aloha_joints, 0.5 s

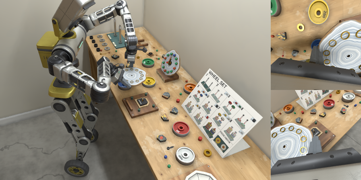R joints 85 33 -99 135 -145 100 104, 411 -103 159, 71 -8 -70, -7 -100 5, 0. L joints 112 27 -117 107 -75 73 74, 406 99 154, -1 5 -100, 2 -100 -5, 0. Torso joints 469. Base. Camera 541 -1175 1088, -6 74 -66, 99 10 2
[1.958, 0.470, -2.038, 1.865, -1.317, 1.266, 1.284, 0.00, 1.479, 0.582, -1.732, 2.362, -2.532, 1.746, 1.814, 0.00, 0.469, 0.000, 0.000, 0.000]

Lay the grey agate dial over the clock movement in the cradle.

[1.874, 0.290, -2.011, 1.673, -1.302, 1.206, 1.426, 0.00, 1.475, 0.836, -1.775, 2.277, -2.608, 1.273, 1.509, 0.01, 0.470, 0.000, 0.000, 0.000]
